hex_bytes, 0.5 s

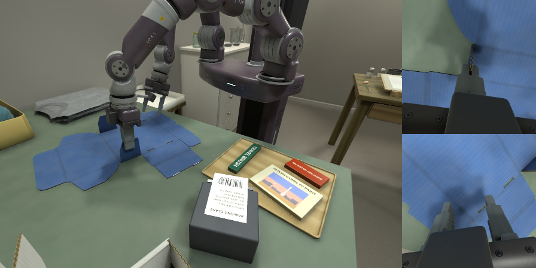R -195 320 713, -26 92 -29, -94 -31 -14, 49. L -211 323 470, -7 100 -6, -64 0 76, 2. Base. Camera 379, 1 52 86, 100 -2 0

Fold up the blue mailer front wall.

7C762175C7218DB3F964B800800800800800800FF2800800800
